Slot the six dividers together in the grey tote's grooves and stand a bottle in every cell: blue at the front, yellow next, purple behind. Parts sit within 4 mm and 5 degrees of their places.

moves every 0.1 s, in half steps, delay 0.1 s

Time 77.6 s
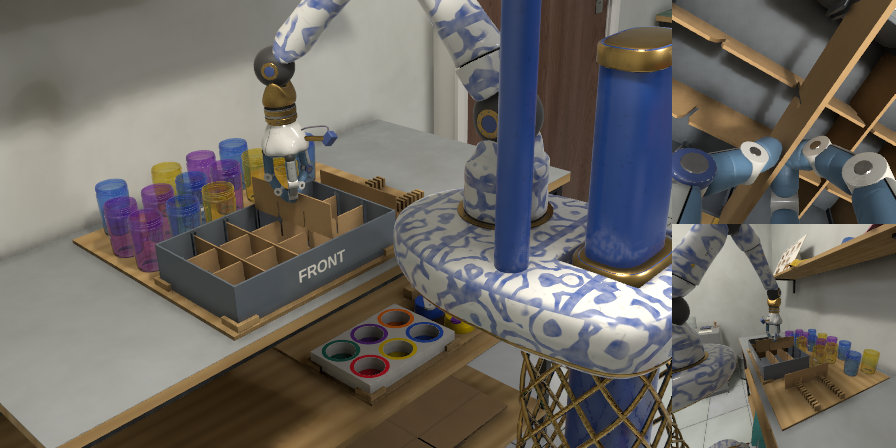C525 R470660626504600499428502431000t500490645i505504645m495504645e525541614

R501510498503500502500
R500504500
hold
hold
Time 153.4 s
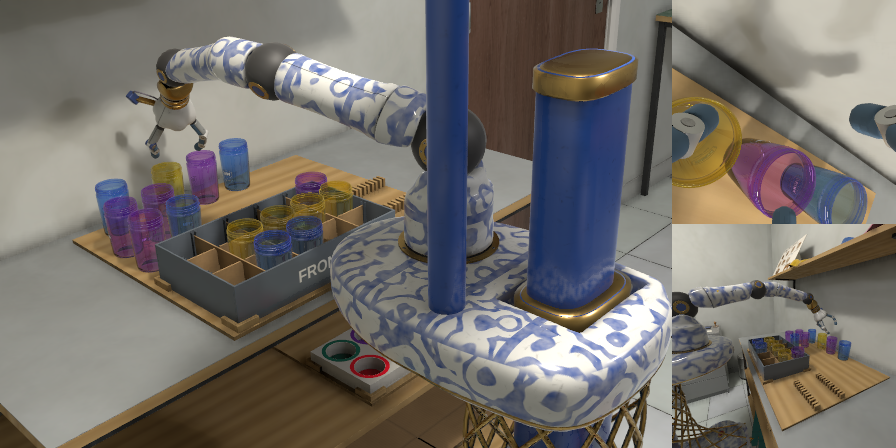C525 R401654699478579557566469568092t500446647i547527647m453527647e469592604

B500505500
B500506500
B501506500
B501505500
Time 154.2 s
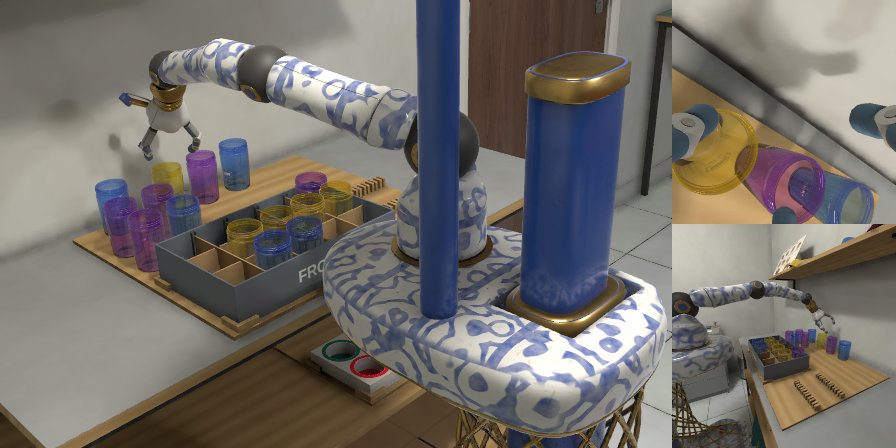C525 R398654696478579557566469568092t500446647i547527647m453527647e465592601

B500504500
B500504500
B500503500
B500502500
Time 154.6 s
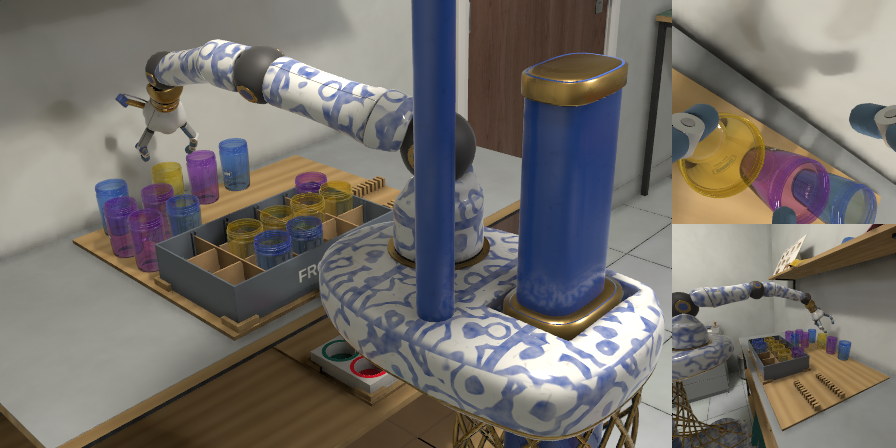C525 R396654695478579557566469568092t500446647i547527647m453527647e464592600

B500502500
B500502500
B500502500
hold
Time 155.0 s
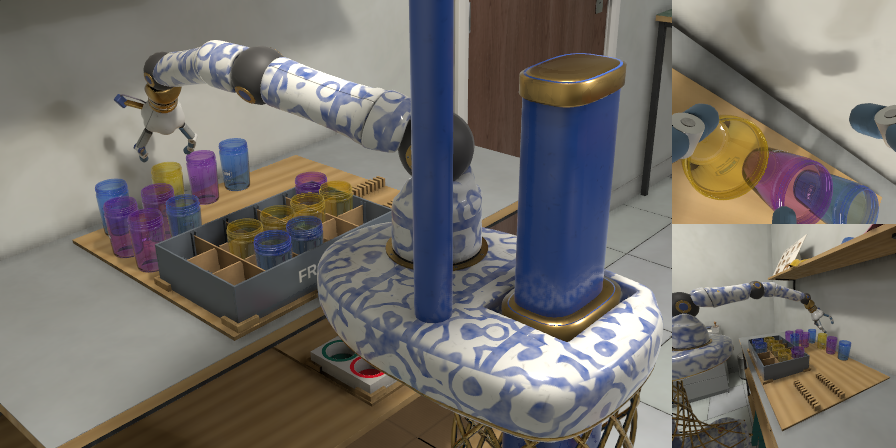C525 R396654695478579557566469568092t500446647i547527647m453527647e463592599

hold
hold
hold
R500504500
R501510498
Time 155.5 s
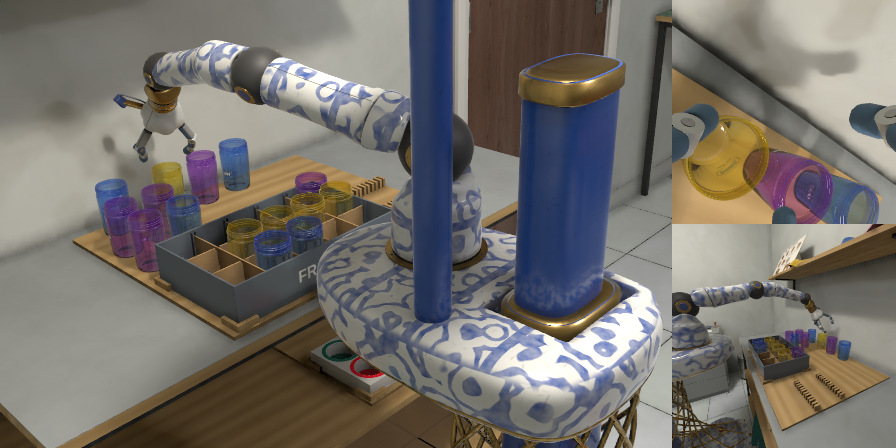C525 R396654695478579557566469568092t500446647i547527647m453527647e463592599

R501514498
R500512500
R500508500
hold
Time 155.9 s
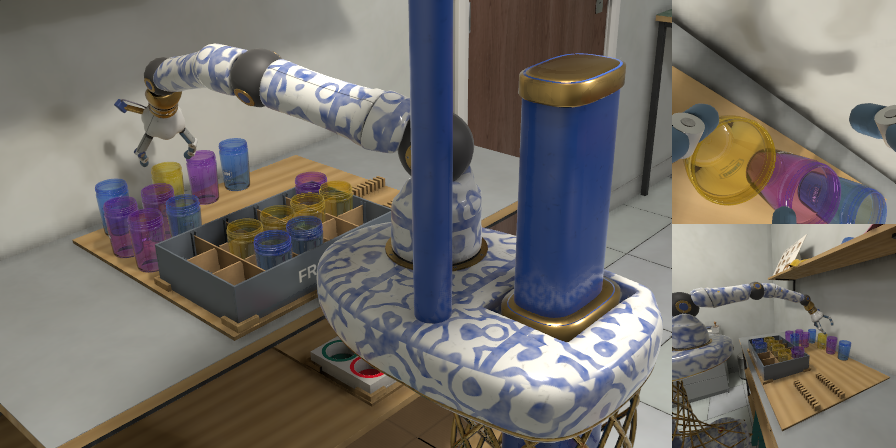C525 R396657694478579557566469568092t500446647i547527647m453527647e463593599

hold
hold
R500510500
R498522499
R498530499
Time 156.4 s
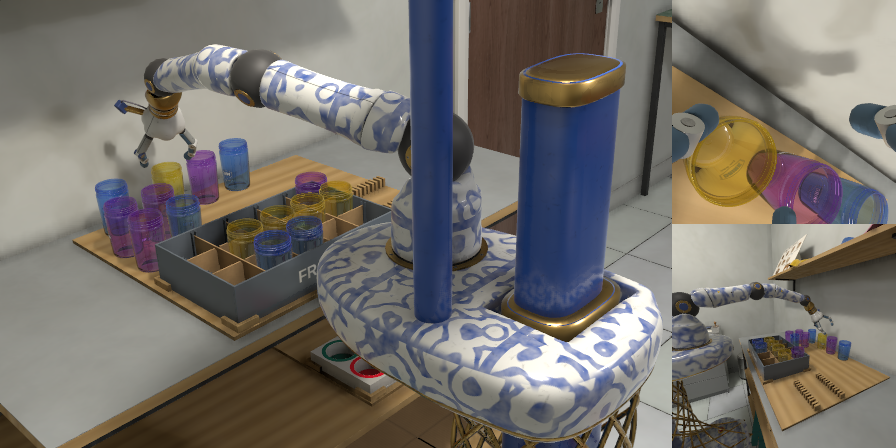C525 R396658694478579557566469568092t500446647i547527647m453527647e463594599

R498534499t500503500i498499500m502499500
R498530499t500508500i493496500m507496500
R500524500t500512500i490494500m510494500
R503514499t500512500i490494500m510494500
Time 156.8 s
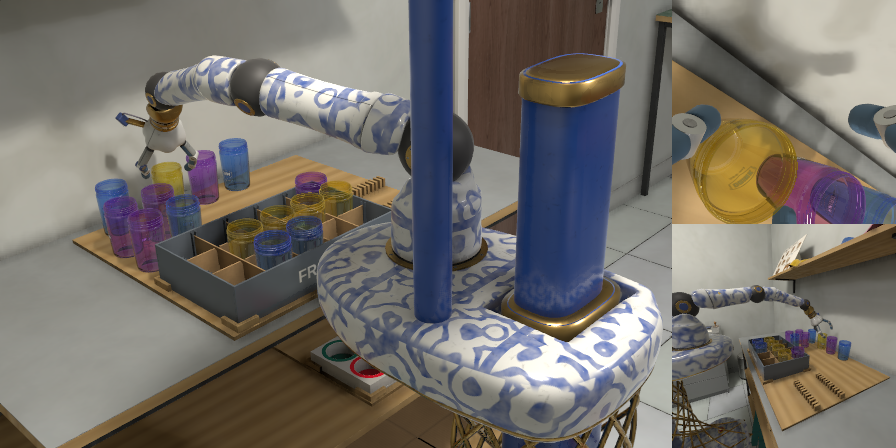C525 R395665694478579557566469568087t500449647i545526647m455526647e462597599

Rt500500499i499499500m501499500
R500500500t500501499i498499499m503496499
Rt500505499i494497498m508493498
Rt500508499i491495498m510492498
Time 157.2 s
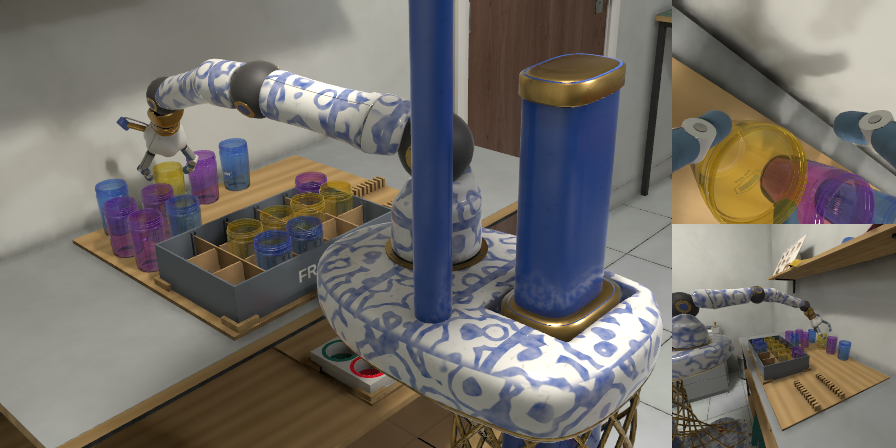C525 R395666694478579557566469568074t500454646i538522647m461524647e462598599

R500498500m508493499
R501484498500496500500t500512499i493495499m511490498
R503462495500492500500t500513498i494497499
R510432482500480500500m511489497
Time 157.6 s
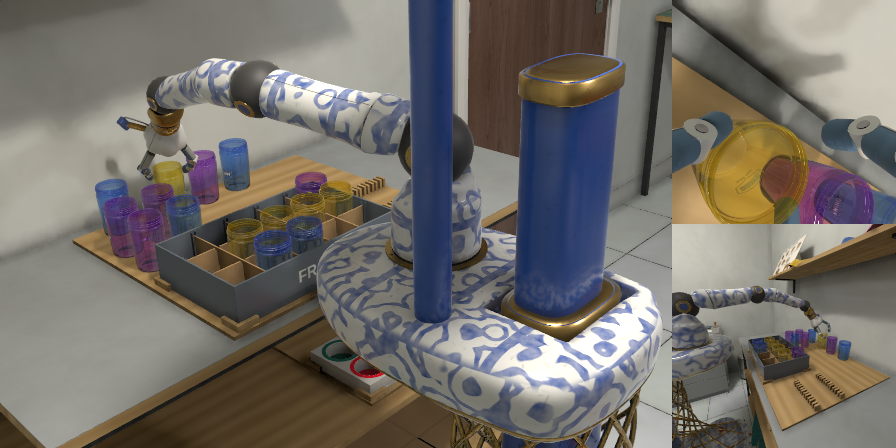C525 R395665694477579557566469569065t500456646i529517645m463524646e462597599

R513406470500466500500t500511498m511487497
R517388461498456499500
R520382453498452499500
R526390440497448501500
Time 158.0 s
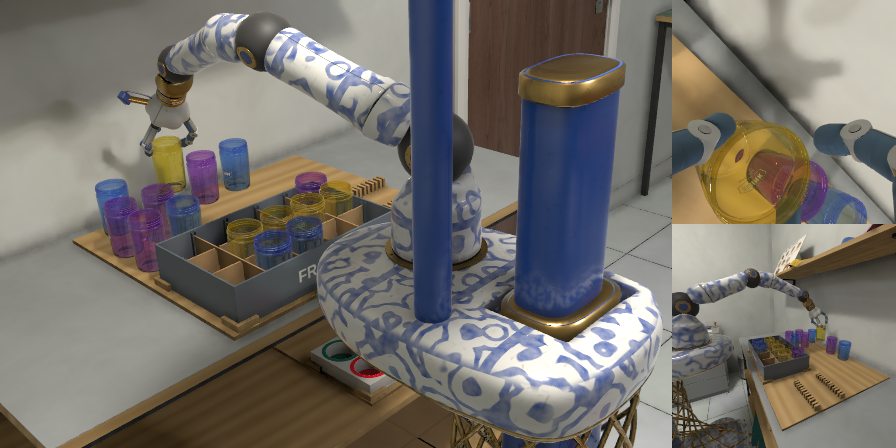C525 R397647688465579551549469582061t500458647i525515644m464525646e469574596

R532408420497444501500m510486497
R539442399498444499500
R542474384498446499500
R544492378498448499500
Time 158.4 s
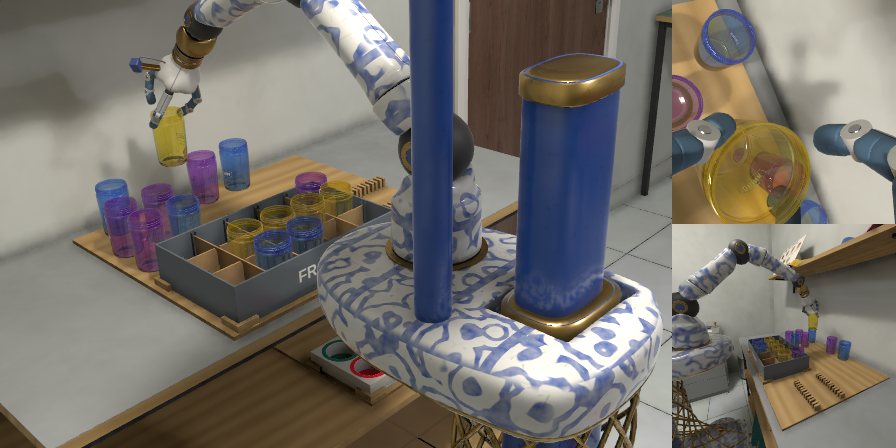C525 R403628671448579534514469594061t500458647i525515644m463525646e488550594

R547502377497448501500
R547508377496450499500
R545512379497450498500m509485497
R543514379497448498500
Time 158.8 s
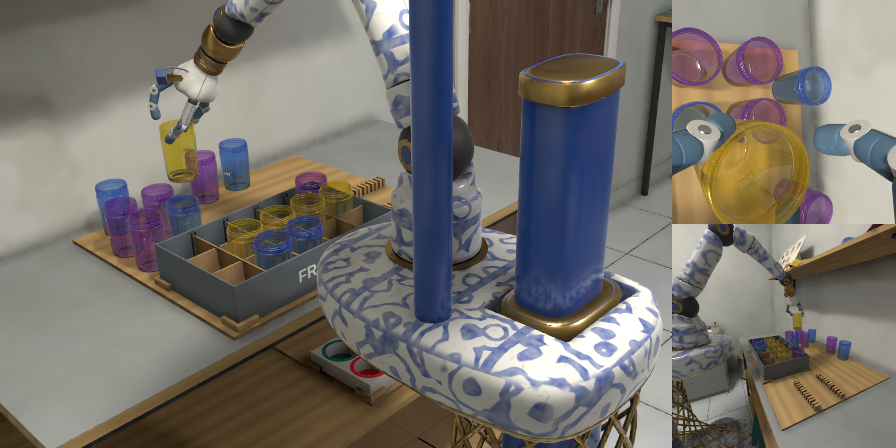C525 R413628644439579513478469592061t500458647i525515644m463525646e506539591

R545514379497448501500
R545514379497450501500
R544516380497450498500
R540516387497452498500
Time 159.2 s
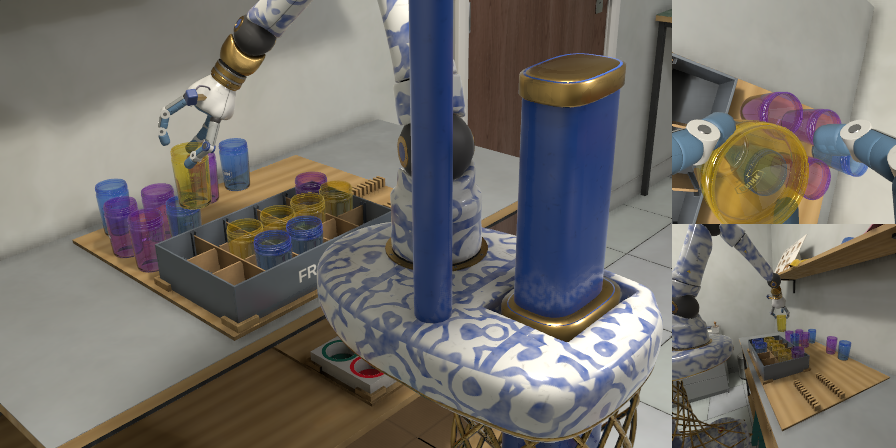C525 R422631617439579490446468578061t500457647i525515644m462524646e517534588

R535512401497458501500
R526508426497470501500
R517504453496480499500
R507502478497490498500
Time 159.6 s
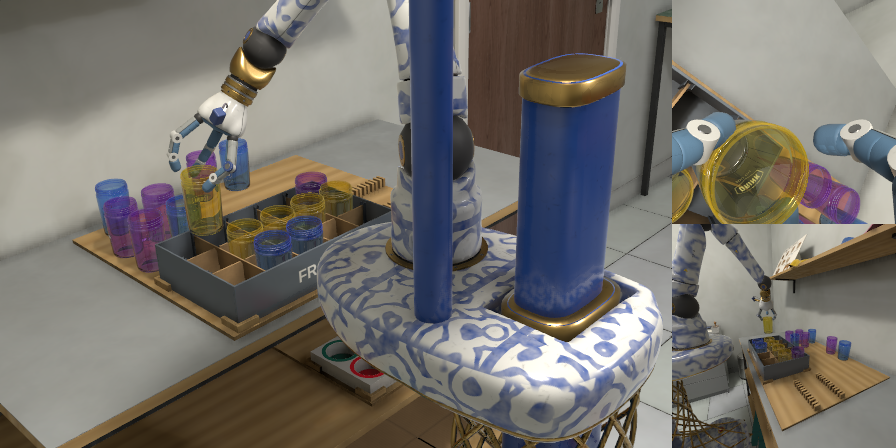C525 R430633596445579473426469559061t500457647i525515644m462523646e521532584

R502500494498496499500
R500500500
hold
R501502503
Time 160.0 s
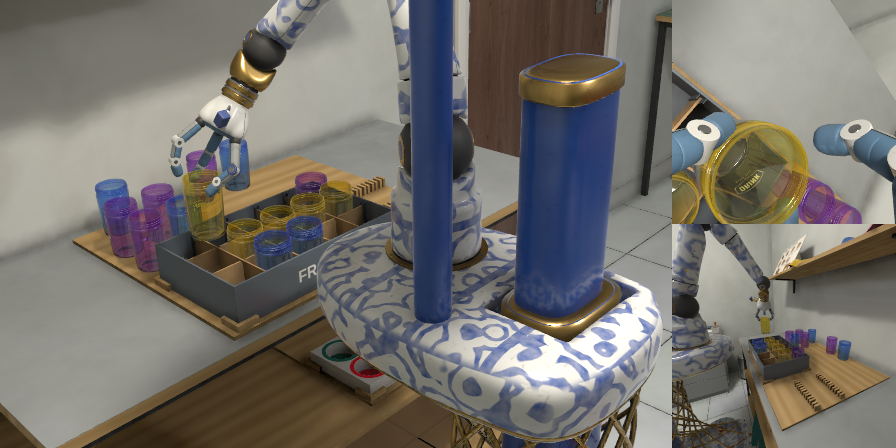C525 R431634593447579469423470556061t500457647i525515644m462523646e521532584

R500514500
R500532500499500497500
R500556500
R500578500
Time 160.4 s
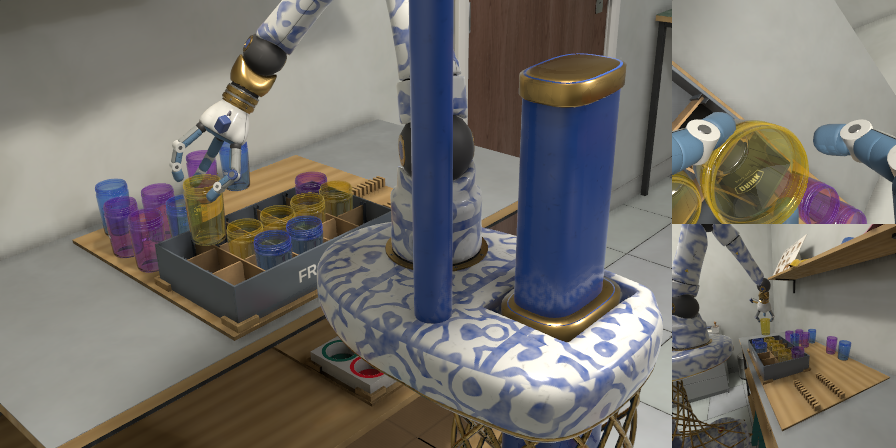C525 R431637593447579469423470556061t500457647i525515644m462523646e520533587

R500588500
R500588500
R501574498
R503556499t500508499m508491499
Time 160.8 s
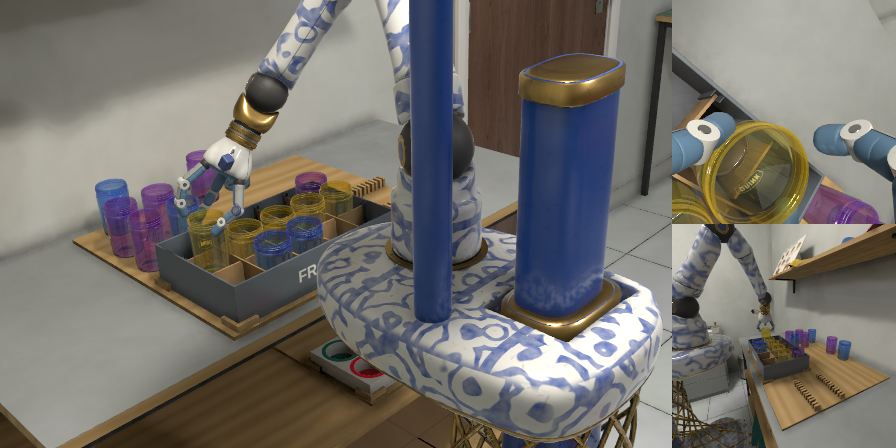C525 R431655593447579469423471556061t500457647i525515644m462523646e516544602

R503538499t500503500m502496500
R500524500t500499500i501500500m499500500
Rt500499500i501501500m499500500
R500500500t500498500i502501500m498501500
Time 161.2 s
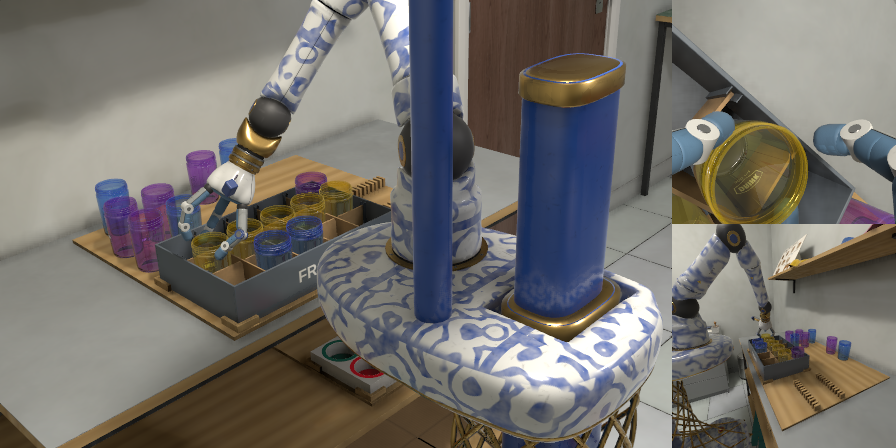C525 R431665592447579469423471556063t500456647i525515644m461524647e515551610

Rt500498500i503502500
Rt500495500i507504501m494502500
Rt500494500i513507502m494502500
Rt500495500i513507502m496501500
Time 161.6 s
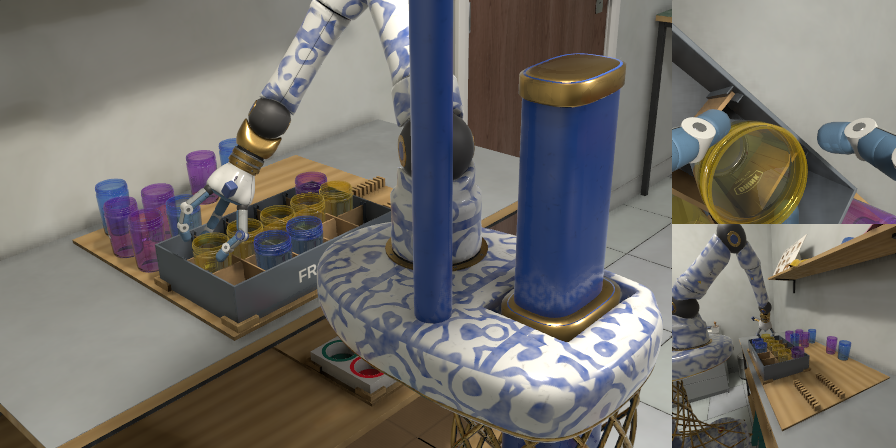C525 R431665592448579469423471556069t500453647i528517645m459525647e514551610

R500496500t500499500i510505501m499499500
R500482500t500502500m502498500
R500470500
R499468502504500493500
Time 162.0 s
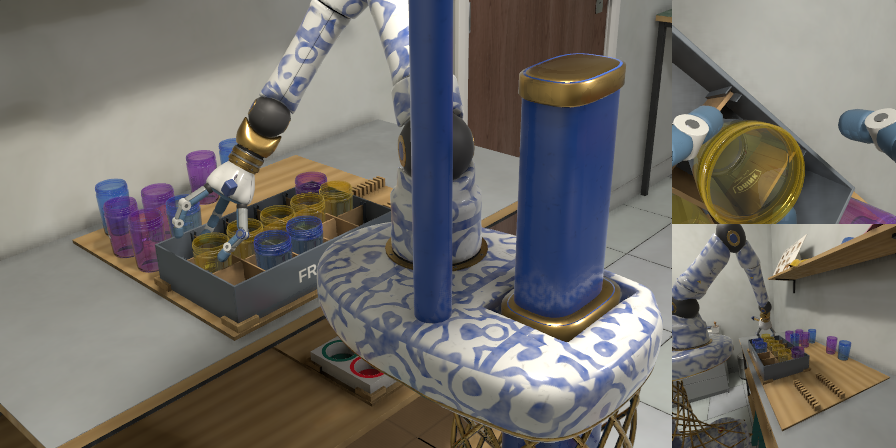C525 R431663593447579469423471556083t500450647i541524646m456526647e515549609

R495472504507500486500t500503500i499500500m502499500
R488482507515500471500i497498500m503498500
R482492512523500458500t500506499i492495499m508495499
R474494517528500451500t500502500i498499500m502499500
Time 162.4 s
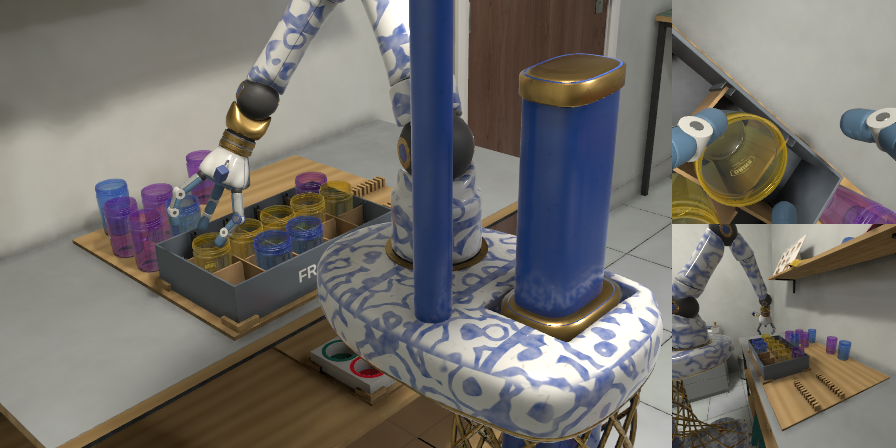C525 R430658594457586474420477555079t500453647i541524646m458524647e507541595

R469496525529500450500t500499500i502501501m499500500
R452500547528500454500
R433504568526500462500i503502500m498501500
R419508581517500475500
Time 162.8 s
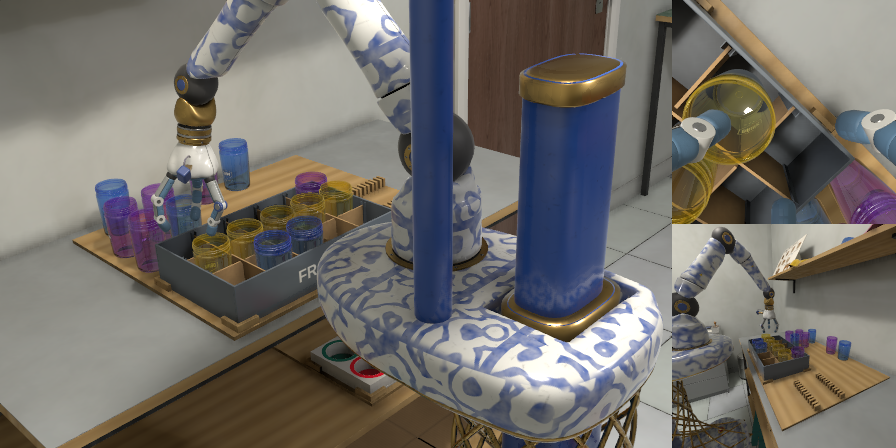C525 R424658600489599492414495551076t500454647i540523647m460523647e487543579

R415510587508502488500
R418510587
R425508582
R444508561
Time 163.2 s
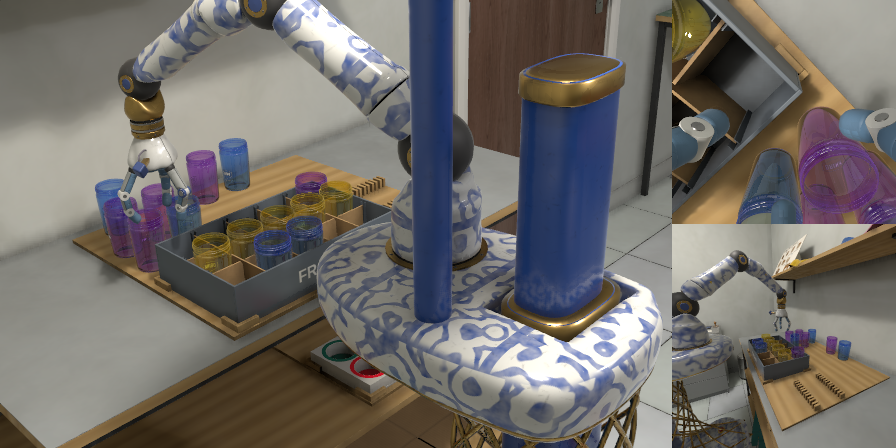C525 R407659618501600499414502552078t500453647i541524646m459523647e471560584

R466508540
R483504518
hold
hold
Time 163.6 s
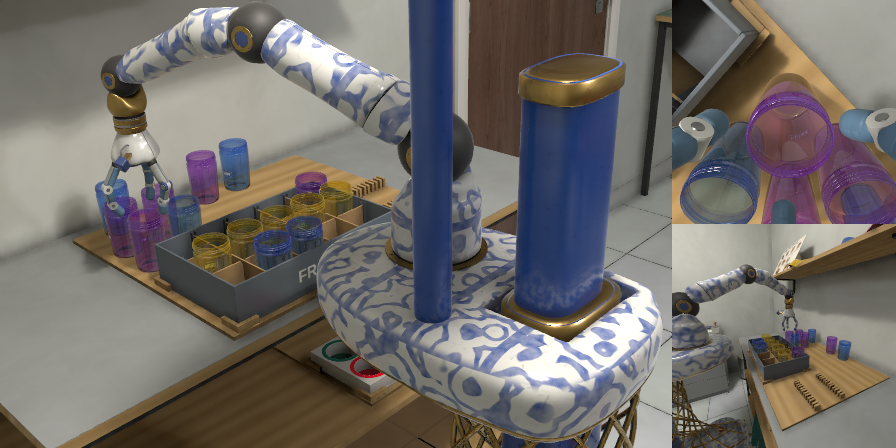C525 R398660627501600499414501552078t500453647i541524646m459523647e465572589

hold
R498510503
R497520505
R498530503
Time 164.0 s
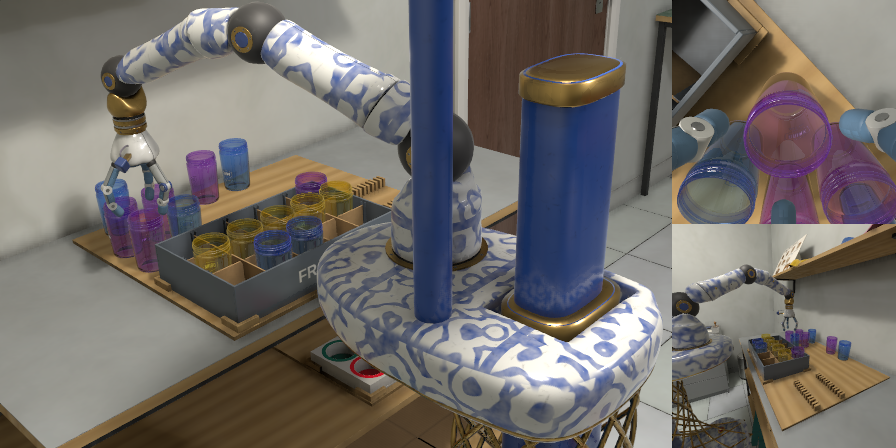C525 R398661627501600499414501552078t500453647i541524646m459523647e465573589

R499534502t500503500i498499500m503499500
R499532502t500508500i493496500m507496500
R500526500t500512500i490494500m510494500
Rt500512500i490494500m510494500
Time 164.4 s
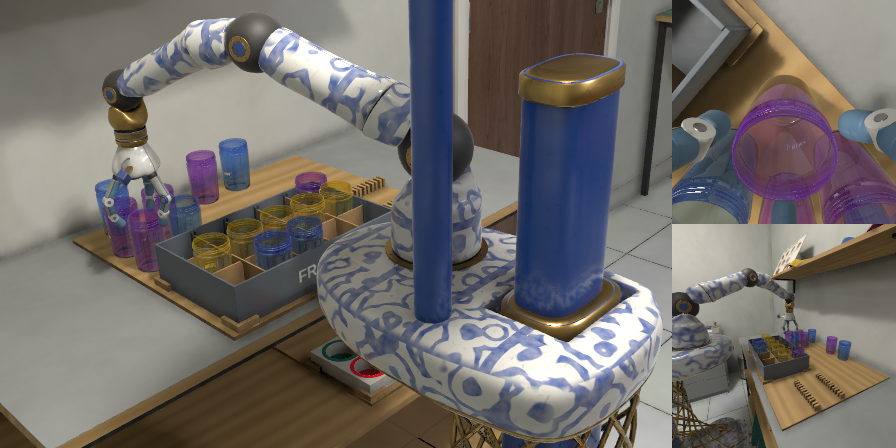C525 R397668628501600499414501552073t500456647i539523646m462522647e464576590

R500502500t500502500i498499500m502499500
Rt500504498i495497498m505497498
Rt500507497i490494497m510494497
R500500500t500509498i489493497m511494497
R501486498500498500500
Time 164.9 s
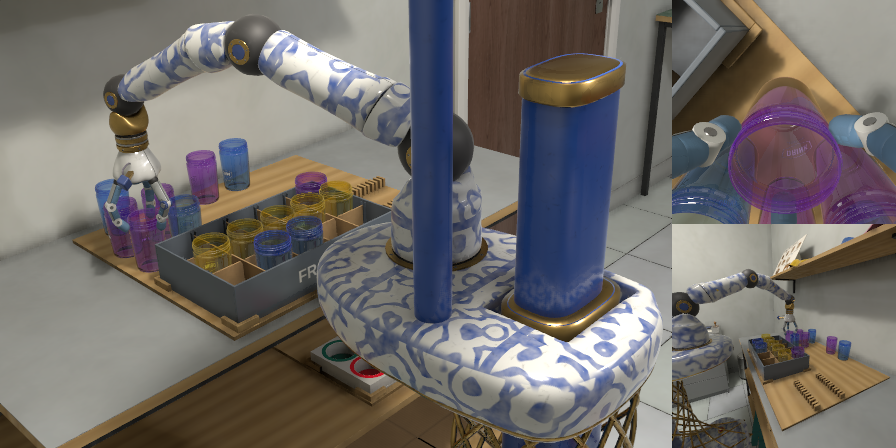C525 R397669628501600499414501552062t500462646i534520646m467519646e463577591

R504470498500494500500t500508498
R508442496500486500500
R512418489500478500500
R518398483500472500500
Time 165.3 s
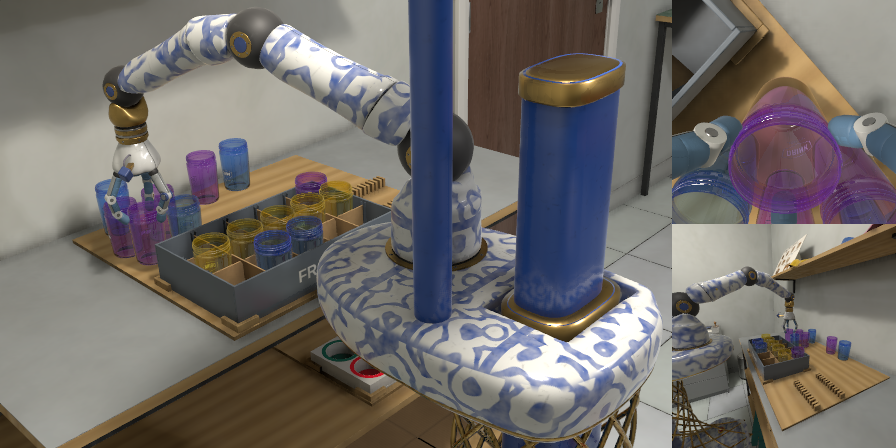C525 R398663627500600499412501547061t500462646i534520646m467519646e465573590

R527394477500468500500
R547408462500464500500
R566432445498460499500
R575460439499464497500
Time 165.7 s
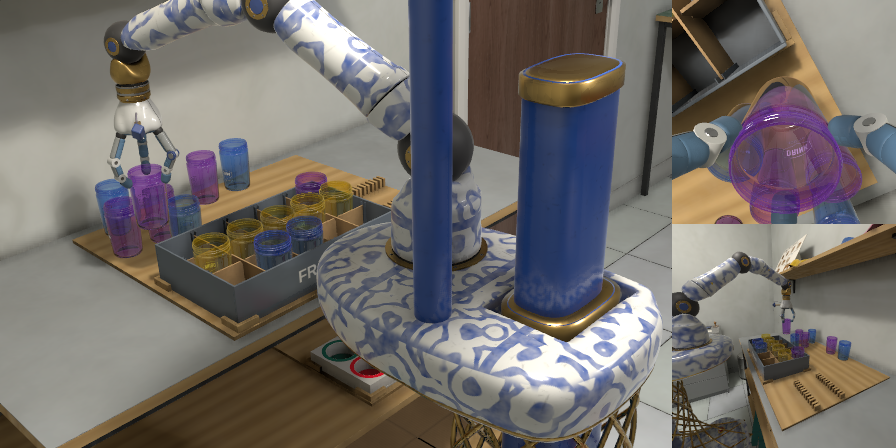C525 R404642622500600500403500525061t500462646i534520646m467519646e474557585

R570484443499472497500
R553498456498480499500
R533500472498488499500
R515500488
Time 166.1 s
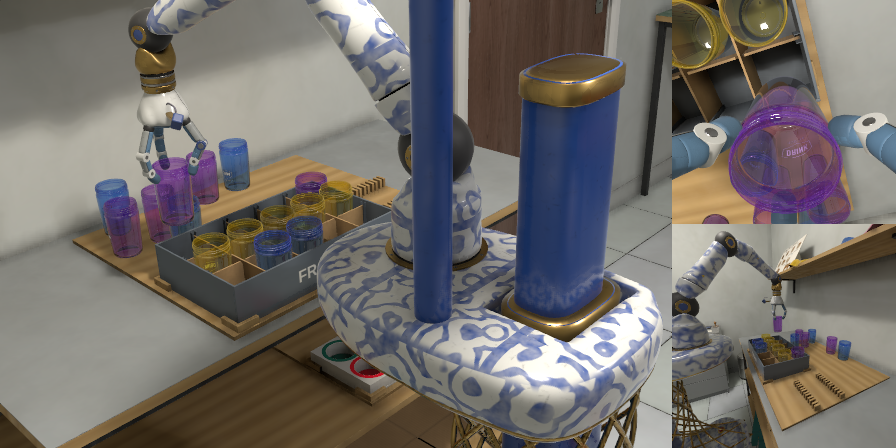C525 R418637610500600500400500504061t500462646i534520646m467519646e487543579

R505500496
hold
hold
R499516502
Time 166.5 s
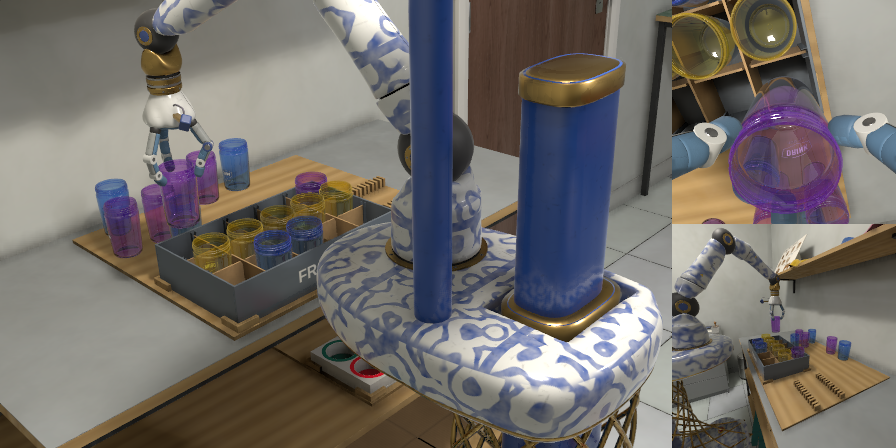C525 R420637609500600500400500502061t500462646i534520646m467519646e488541578

R501534503
R502558501
R502578501
R500588500
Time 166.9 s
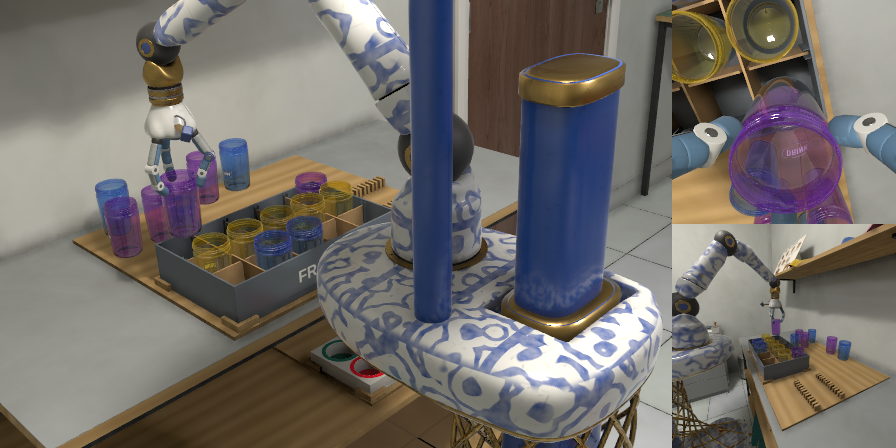C525 R421644609501600499400501502061t500462646i534520646m467519646e486543579

R500590500
R500574500
R501556498t500506499i493495498m507495498
R501536498t500502500i497498500m502498500
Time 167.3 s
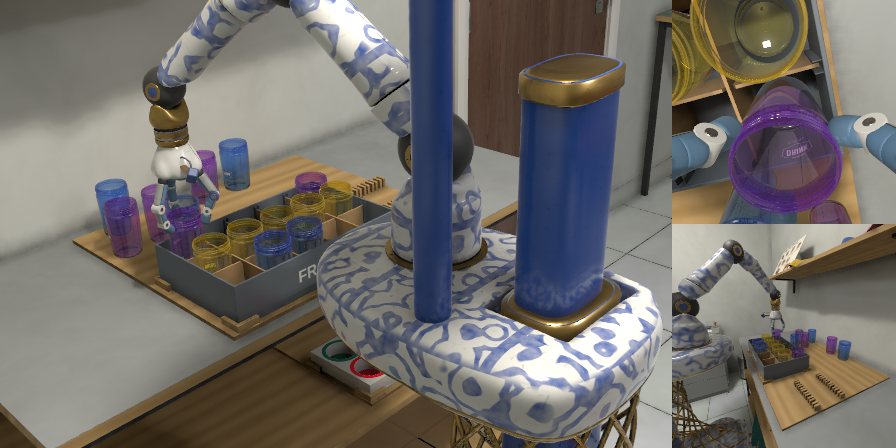C525 R420663609501600499400501502061t500462646i534520646m467519646e479550583

R500524500t500499500i501500500m499500500
Rt500499500i501501500m499501500
R500500500t500498500i502501500m499501500
Rt500498500i502501500m498502500
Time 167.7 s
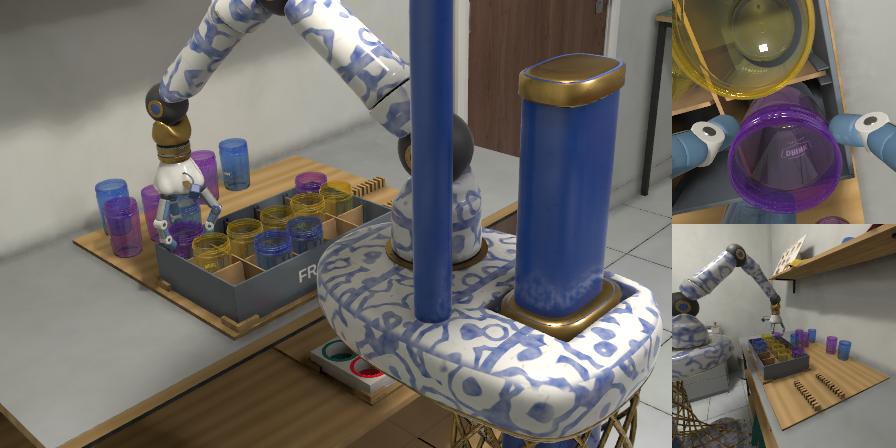C525 R421668609500600499400500502064t500460646i535520646m466519647e477553584

Rt500497500i503502500m497502500
hold
Ri501501500
R500496500t500499500
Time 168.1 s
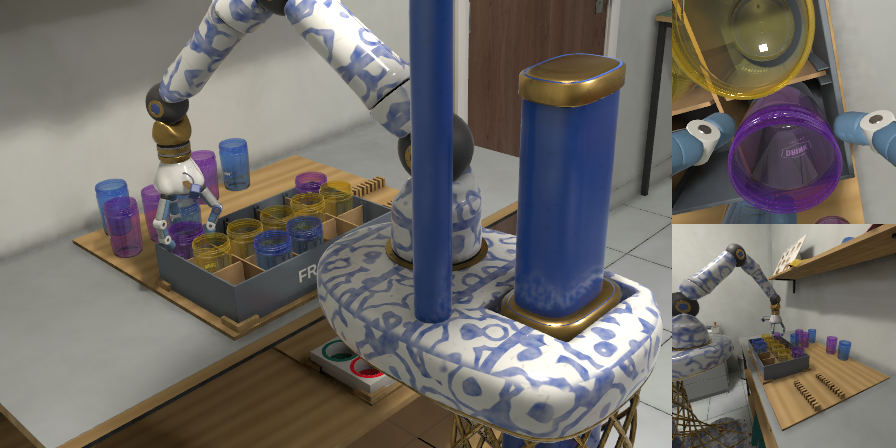C525 R421668609500600499400500502070t500458646i538522646m463521647e477553584

R500484500
R500470500t500499500
R499456504500508500500
R498452513500516500500t500497500i502501500m497502500
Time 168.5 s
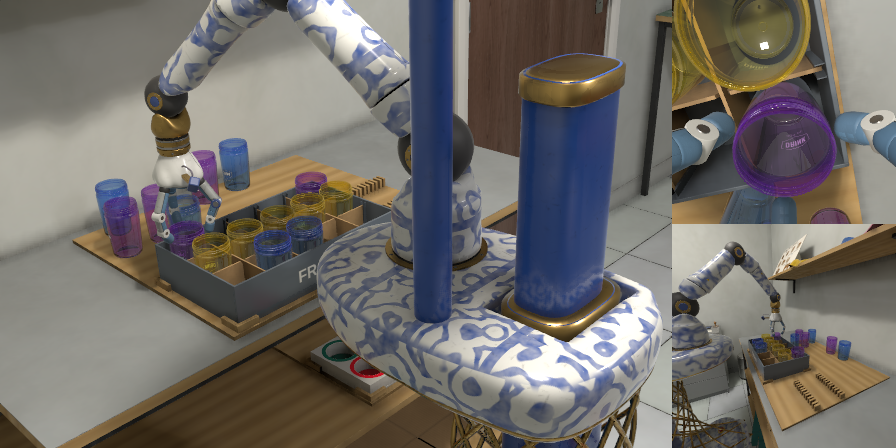C525 R421664609500600499400500502071t500457646i538522646m463522646e479551583

R492466540500524500500t500497500i503501500
R486488568498530499500t500497500
R478504594498536499500
R476508607500540500500
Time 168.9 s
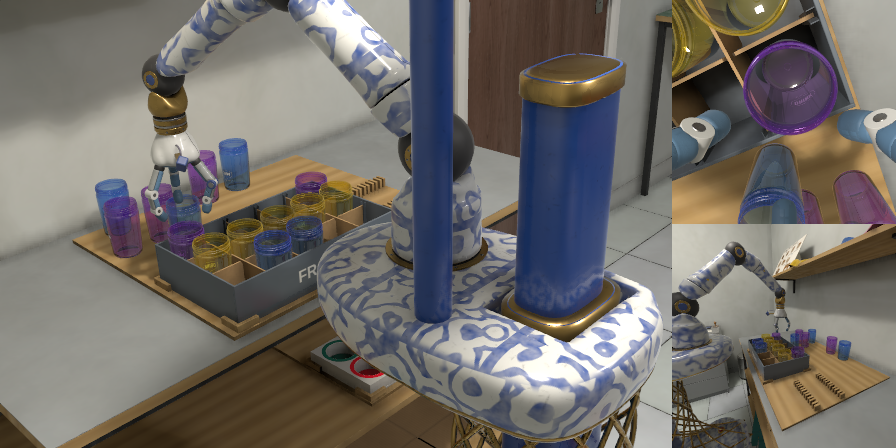C525 R418658619501600499402501522076t500454646i540523646m460523646e479552585

R478508604502540501500m499500500
R481508589502534501500
R486506563502524501500
R490502539502514501500
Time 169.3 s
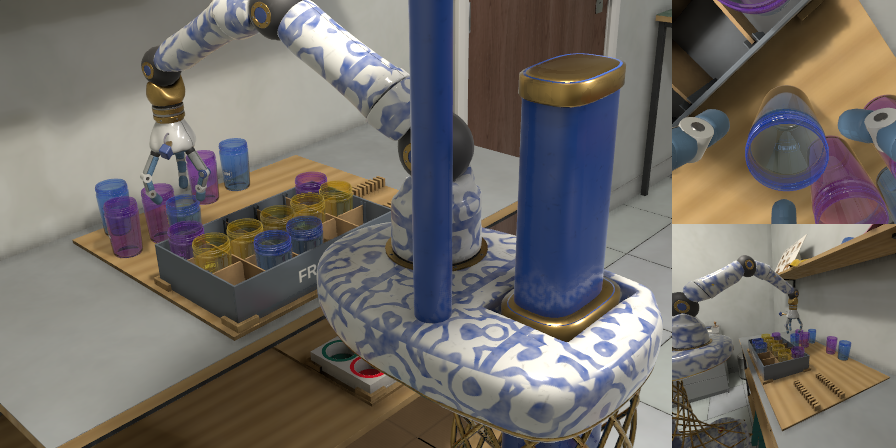C525 R414660640501600499412501547077t500453646i540523646m460523646e474565595

R497500519
R498500506502502501500
hold
R501500498
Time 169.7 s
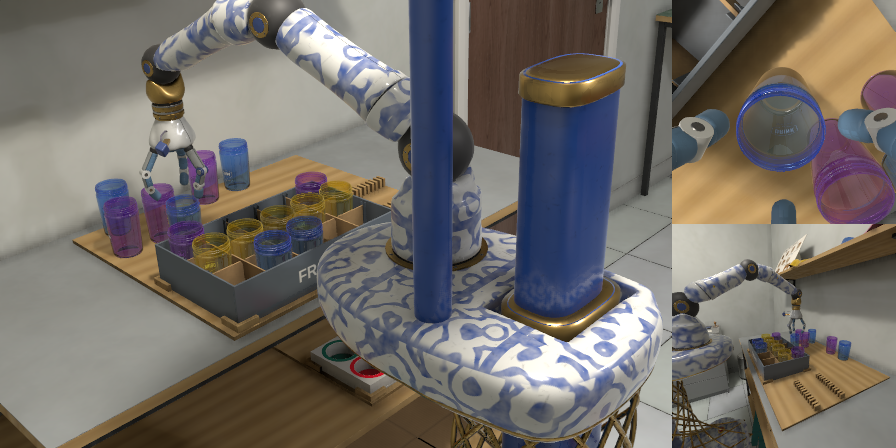C525 R412660644500600499414501551077t500453646i540523646m460523646e473569597

hold
hold
R501510498
R505520496
